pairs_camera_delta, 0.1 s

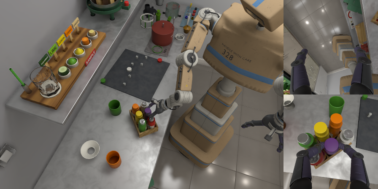R 41 105 1277, -62 30 73, 24 -81 53, 31, tips 0 -22 145, 0 25 146. L 481 172 810, 1 56 83, -72 -56 40, 126, tips 0 75 146, 0 -74 147. Base. Camera 1260, -1 -56 -83

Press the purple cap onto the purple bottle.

R: position x=+1 y=+1 z=+1 rotation rx=+0.0 ry=+0.1 rz=-0.1 grip=-5 thumb thumb_x=+0 thumb_y=-1 thumb_z=+0 index index_x=+0 index_y=+1 index_z=+0 | L: position x=+0 y=+0 z=+0
